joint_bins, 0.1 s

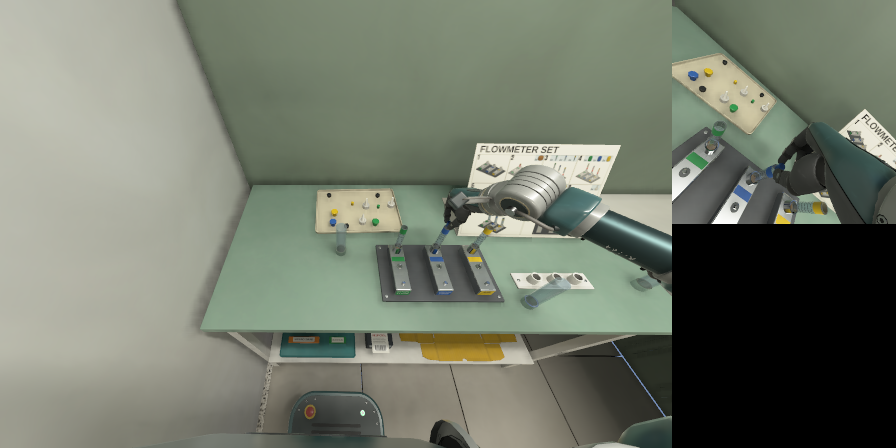R joints 80 78 -85 116 -117 57 -140, 515 -294 1027, 0 -1 -100, 100 10 0, 0, tips 15 37 125, 16 59 125, 7 44 67, -10 41 60, -21 40 54. Torso joints 760. Base. Camera 130 -4 1477, 64 1 -77, 2 -100 0

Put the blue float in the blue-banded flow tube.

127 128 128 128 127 127 129 0 128 128 128 128 128 128 128 128 128 128 128 128 128 128 128 128 128 128 128
